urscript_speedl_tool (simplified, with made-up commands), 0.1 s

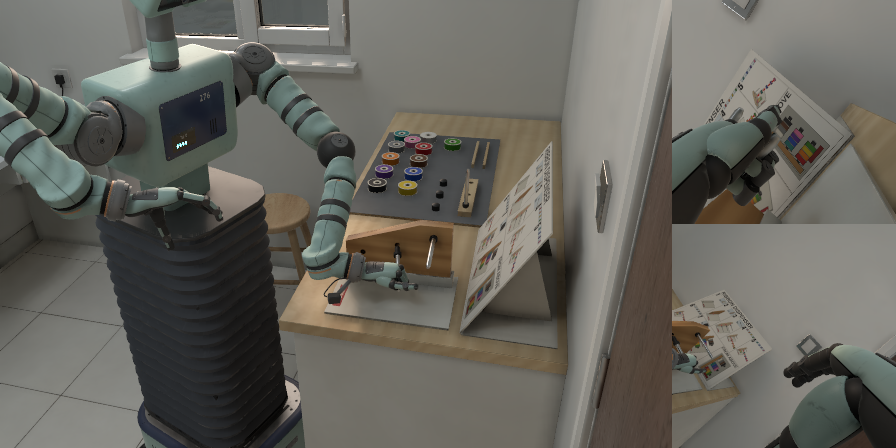R -263 536 913, 50 86 8, 85 -50 14, 81, tips 13 -10 103, 18 89 104, 3 90 105. L 120 831 1102, 64 77 -4, -76 63 17, 0, tips 46 -84 66, 20 -39 47, 4 -38 45. Base. Camera 875, -2 51 86, 100 5 0

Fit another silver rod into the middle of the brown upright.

right: speedl(in_tool([0.004, 0.004, 0.001, 0.00, 0.00, 0.00]), a=5)
right: rq_move(0)
right: set_thumb([0.000, 0.000, 0.000])
right: set_index([0.000, 0.000, 0.000])
right: set_middle([0.000, 0.000, 0.000])
left: speedl(in_tool([-0.033, -0.009, 0.012, 0.00, 0.00, 0.00]), a=5)
left: rq_move(255)
left: set_thumb([0.000, 0.000, 0.000])
left: set_index([0.000, 0.000, 0.000])
left: set_middle([0.000, 0.000, 0.000])
set_base([0.000, 0.000, 0.00])
